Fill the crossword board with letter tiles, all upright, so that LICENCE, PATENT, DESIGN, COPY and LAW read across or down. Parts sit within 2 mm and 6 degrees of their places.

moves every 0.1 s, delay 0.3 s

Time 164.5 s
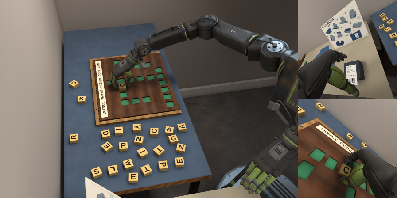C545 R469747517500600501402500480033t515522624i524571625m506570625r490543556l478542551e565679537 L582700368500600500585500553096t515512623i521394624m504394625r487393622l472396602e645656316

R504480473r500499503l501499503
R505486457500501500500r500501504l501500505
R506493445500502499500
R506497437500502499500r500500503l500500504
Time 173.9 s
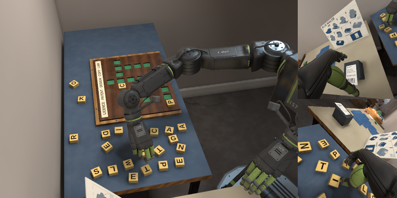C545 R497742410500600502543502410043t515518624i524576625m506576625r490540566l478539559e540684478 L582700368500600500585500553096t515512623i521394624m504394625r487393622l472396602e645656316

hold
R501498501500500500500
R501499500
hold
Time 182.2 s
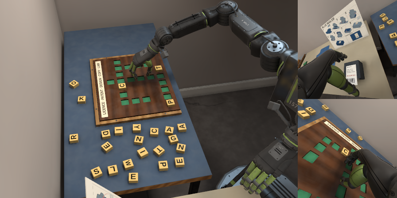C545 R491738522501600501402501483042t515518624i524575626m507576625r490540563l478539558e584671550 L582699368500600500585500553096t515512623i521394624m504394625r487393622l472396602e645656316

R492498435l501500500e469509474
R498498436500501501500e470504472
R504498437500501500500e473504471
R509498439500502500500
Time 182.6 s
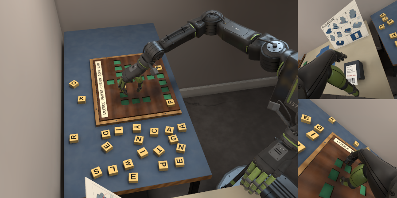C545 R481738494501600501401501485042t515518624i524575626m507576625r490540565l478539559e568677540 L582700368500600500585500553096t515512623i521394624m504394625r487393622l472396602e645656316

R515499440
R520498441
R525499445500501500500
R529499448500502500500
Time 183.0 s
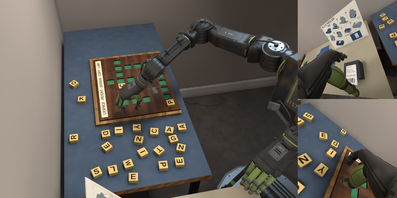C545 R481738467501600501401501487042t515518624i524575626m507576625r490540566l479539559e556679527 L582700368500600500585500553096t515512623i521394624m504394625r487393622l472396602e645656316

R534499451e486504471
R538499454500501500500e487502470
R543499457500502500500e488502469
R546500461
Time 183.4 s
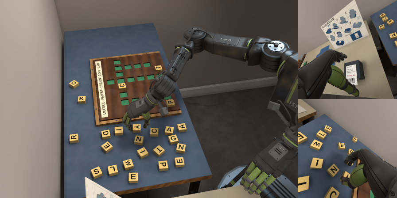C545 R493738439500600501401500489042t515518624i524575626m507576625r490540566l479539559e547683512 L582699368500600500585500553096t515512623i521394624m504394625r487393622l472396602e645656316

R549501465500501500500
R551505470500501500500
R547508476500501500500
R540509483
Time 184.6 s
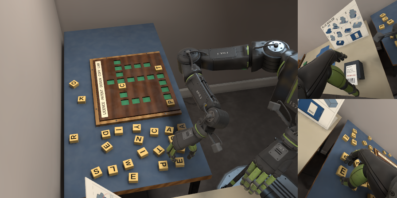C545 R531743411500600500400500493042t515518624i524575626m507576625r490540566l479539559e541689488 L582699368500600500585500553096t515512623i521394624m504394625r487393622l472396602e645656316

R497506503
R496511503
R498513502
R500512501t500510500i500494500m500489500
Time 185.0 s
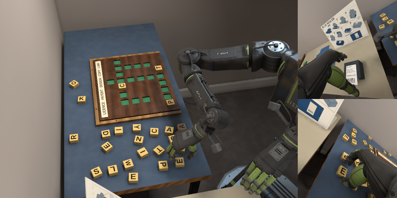C545 R531743411500600501400500494042t515518624i524575626m507576625r490540566l479539559e541689488 L582699368500600500585500553096t515512623i521394624m504394625r487393622l472396602e645656316

R500509500500500500500
R501506500t500504500i500494500m500495500
R501504501t500499500i500494500m500500499
Rt501507498i500497499m500496498
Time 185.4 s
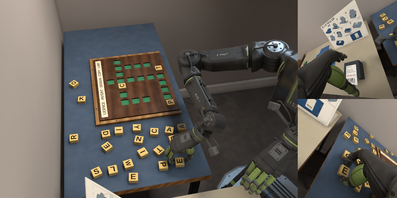C545 R530749412500600501400500493031t515524625i524571626m507569626r490540566l479539559e542692489 L582700368500600500585500553096t515512623i521394624m504394625r487393622l472396602e645656316

Rt501515497i499495499m499493498r500500497l500500498
Rt502520495i499494498m499491498l501500497
Ri499493498r500500497
Ri499492498r500500497l501501497
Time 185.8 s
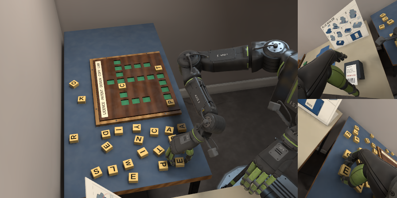C545 R530750412500600501400500493031t515523624i524568626m507568625r490540566l479539559e542692489 L582700368500600500585500553096t515512623i521394624m504394625r487393622l472396602e645656316

R501493501m500491497r500500497
R501480501r500500497l500500498
R500470502r500501497l500500498
R497467505e498483505
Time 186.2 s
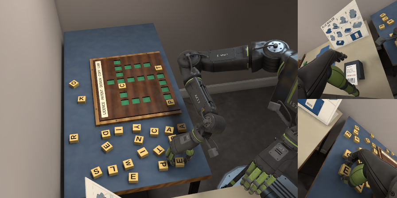C545 R530750412500600501400500493029t515524624i524568625m506568625r490540561l479540555e542692489 L582700368500600500585500553096t515512623i521394624m504394625r487393622l472396602e645656316

R490474514e500484516
R480485526500499500500r500501498l500501498e504487530
R472495538500498499500
R466498546500498500500
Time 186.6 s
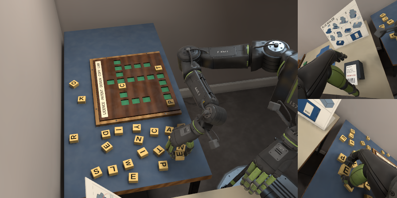C545 R529739414500600501400500494029t515524624i524568625m506568625r490541558l479540553e541688491 L582699368500600500585500553096t515512623i521394624m504394625r487393622l472396602e645656316

R463499551500498500500t501518496r499501499l500501499
R464499551500498500500
R464498553500498500500
R465498554e523491537
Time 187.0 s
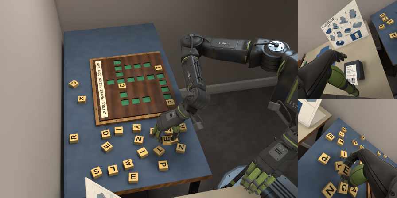C545 R516737431500600501400501491029t515524624i524568625m506568625r490541556l479541551e545683507 L582700368500600500585500553096t515512623i521394624m504394625r487393622l472396602e645656316

R466498556500498501500e522490531
R467499557500498501500e522491528
R468499559
R470498559500498501500
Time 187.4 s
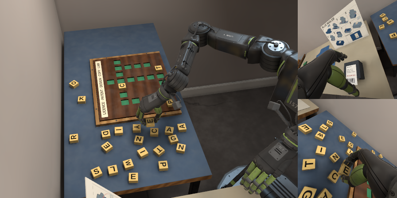C545 R500737454501600501401501489029t515524624i524568625m506568625r490542556l478542551e555680525 L582699368500600500585500553096t515512623i521394624m504394625r487393622l472396602e645656316

R471498561
R472498561500498500500
R473498562500498500500
R475499563500498501500
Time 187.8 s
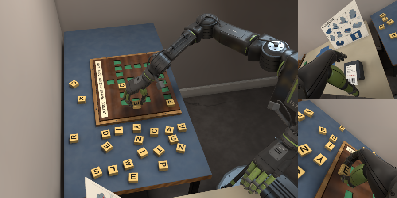C545 R486737480501600501401501486029t515524624i524568625m506568625r490542556l478542551e564677536 L582699368500600500585500553096t515512623i521394624m504394625r487393622l472396602e645656316

R477502563501498501500
R480505561501498501500
R484509552
R489512538500499501500
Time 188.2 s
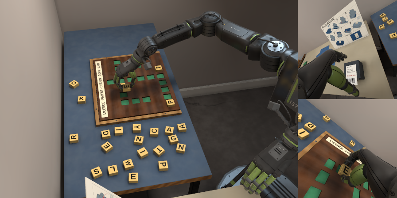C545 R474737508501600501401501483029t515524624i524568625m506568625r490542556l478542551e568677539 L582699368500600500585500553096t515512623i521394624m504394625r487393622l472396602e645656316

R494512521
R498509508501499500500
R501505501
R502501499
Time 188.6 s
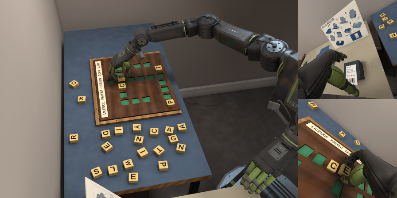C545 R467742528501600501402501481029t515524624i524568625m506568625r490542556l478542551e565678537 L582699368500600500585500553096t515512623i521394624m504394625r487393622l472396602e645656316

hold
hold
hold
hold
hold
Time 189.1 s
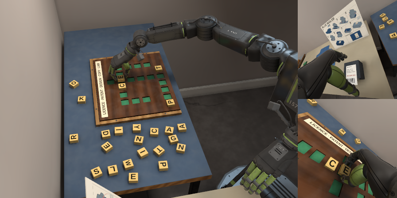C545 R467744529501600501402501481029t515524624i524568625m506568625r490542556l478542551e564680536 L582699368500600500585500553096t515512623i521394624m504394625r487393622l472396602e645656315

R502497499
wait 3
R501500500
R501502500500499501500
R501503500
R501503500500500500500
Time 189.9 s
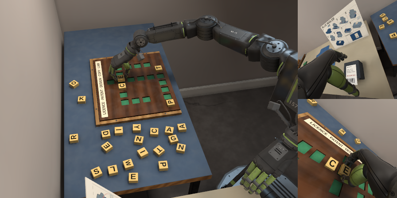C545 R467744529501600501402501481029t515524624i524568625m506568625r490542556l478542551e564680536 L582699368500600500585500553096t515512623i521394624m504394625r487393622l472396602e645656316

R501503499
R502503499t500518495r500501500
R502502500
hold
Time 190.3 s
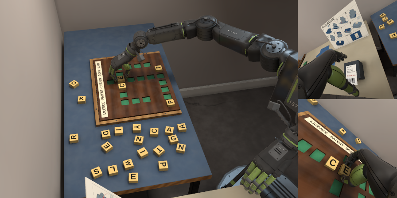C545 R467746529501600501402501480029t515524624i524568625m506568625r490542556l478542551e564680536 L582699368500600500585500553096t515512623i521394624m504394625r487393622l472396602e645656316

hold
R501498500t500513497i499494499m500493498
Rt500504499i500498499m500498499
R501497499t500499500i500501500m500501500
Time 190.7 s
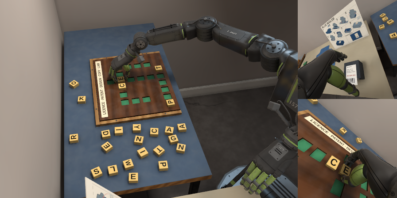C545 R467747529501600501402501480029t514524624i524568625m506568625r490543556l478542551e564680535 L582699368500600500585500553096t515512623i521394624m504394625r487393622l472396602e645656316

R502495499t500497500i500503500m500503500
R502489499t500496500i500505500m500505500
R502482497t500494500i500506500m500507500r500498503l500499504
R504479486t500496500i500504500m500504500r500498506l500499503
R506480472500501500500r500498506l501498505
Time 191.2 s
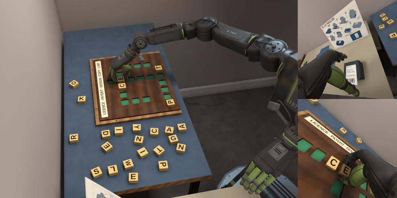C545 R467746529501600502402501480034t514522624i524571625m507571625r490543556l478542551e564680536 L582700368500600500585500553096t515512623i521394624m504394625r487393622l472396602e645656316

R509486455500502500500t501500500r500500502l500500503
R511493441500502500500r500500502l500500503
R511497435500503500500r500500502l500500502e492498494
R511498433500503500500e487499488
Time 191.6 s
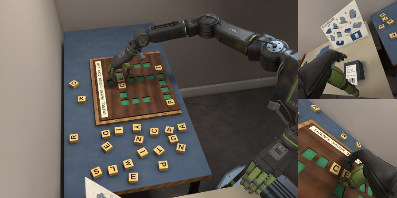C545 R469739517501600501402501482044t514517624i524576625m507576625r490541562l478540556e566678538 L582699368500600500585500553096t515512623i521394624m504394625r487393622l472396602e645656316

R512497432500503500500r500500502l501500501
R513499432500503500500r500500502l501500501
R512498433499503500500
R511499434499503500500l500499501
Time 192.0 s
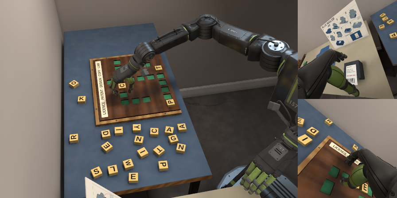C545 R473738489500600502401501485044t515518624i524576625m507576625r490541564l478540558e561678533 L582700368500600500585500553096t515512623i521394624m504394625r487393622l472396602e645656316

R511498433e476504465
R512499433500502500500e476503460
R512498432500503500500e478503457
R512499433500503500500e479503452
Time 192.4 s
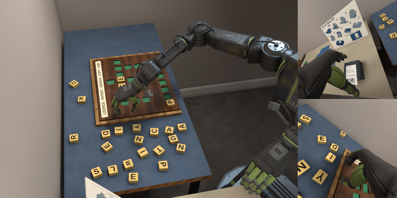C545 R477738463500600501401500489044t515518624i524576625m507576625r490540566l479539559e554680525 L582699368500600500585500553096t515512623i521394624m504394625r487393622l472396602e645656316

R512498433500503500500
R511498434500503500500
R511501434500502500500
R511505435500502500500
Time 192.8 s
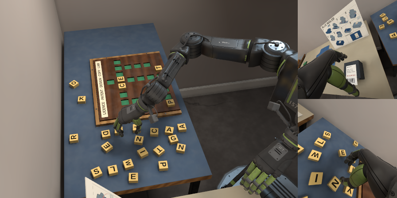C545 R482738434500600501400500493044t515518624i524576625m507576625r490540566l478539559e545681506 L582700368500600500585500553096t515512623i521394624m504394625r487393622l472396602e645656316

R511507441500502501500
R509508452500502501500e503503452
R506507471
R503503487
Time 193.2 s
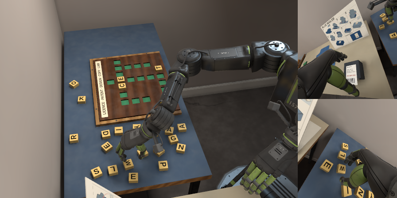C545 R486740406500600501400500496044t515518624i524576625m507576625r490540566l478539559e540684481 L582700368500600500585500553096t515512623i521394624m504394625r487393622l472396602e645656316

R501502498
R501500501499500500500
hold
hold
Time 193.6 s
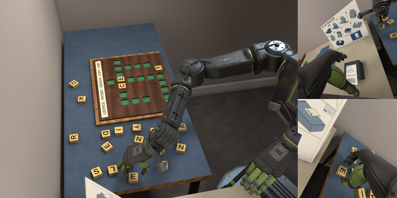C545 R488743395500600502400500498044t515518624i524576625m507576625r490540566l478539559e541685467 L582700367500600500585500553096t515512623i521394624m504394625r487393622l472396602e645656316

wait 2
R500499501
hold
R501499501
R501499501
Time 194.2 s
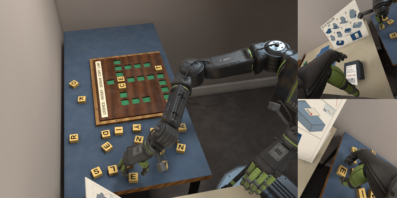C545 R488743395500600501400500498044t515518624i524576625m507576625r490540566l478539559e541685467 L582700368500600500585500553096t515512623i521394624m504394625r487393622l472396602e645656316

hold
hold
R499504502
R497509503
R497512502
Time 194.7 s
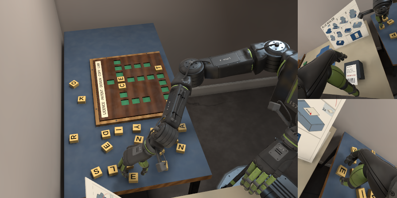C545 R488743395500600501400500498044t515518624i524576625m507576625r490540566l478539559e541685467 L582700368500600500585500553096t515512623i521394624m504394625r487393622l472396602e645656316

R498512501t500506500i500494500m500494500
R500511501t500502500i500499500m500499500
R501508501t500508499i500496499m500496499r500500499l501500499
R501503501t500504500i500495500m500495500r500500501l501500500
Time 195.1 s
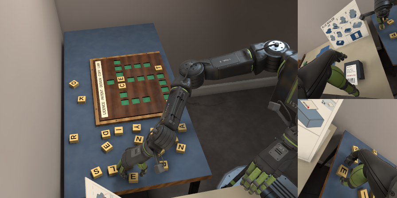C545 R486747396500600501400500498043t515518624i524575625m507576625r490540566l478539559e541687467 L582700368500600500585500553096t515512623i521394624m504394625r487393622l472396602e645656316

R501501500t500504500i500496500r500500501
R501500500t500499500i500501500m499500500
Rt500507499i500499500m500499499r500500499l500500499
Rt501514497i499495499m500495498r500500497l500500498
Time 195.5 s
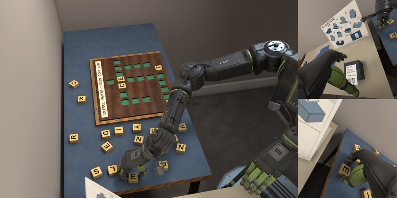C545 R486750396500600501400500498032t515523624i524570625m507570625r490540566l479539559e542689467 L582700368500600500585500553096t515512623i521394624m504394625r487393622l472396602e645656316

Rt501517496i499493499m500493498l501500497
R500497501t501515496i499493498r500500497
R501485501t501516496i499491498m499491497r500500497l501500497
R501472501r500500497
R500465504500498500500r500500497l500500498
